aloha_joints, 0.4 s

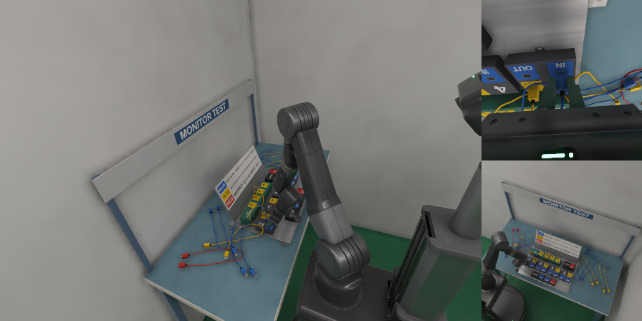R joints 41 40 113 79 20 -115, 392 -208 64, 50 0 -87, 0 100 0, 17. Torso joints 509. Base. Camera 67 501 920, 44 -73 -52, -89 -45 -13
[0.716, 0.703, 1.964, 1.381, 0.343, -2.015, 0.15, 0.509, 0.000, 0.000, 0.000]

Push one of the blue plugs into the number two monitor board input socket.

[0.724, 0.724, 1.961, 1.414, 0.344, -2.058, 0.00, 0.509, 0.000, 0.000, 0.000]
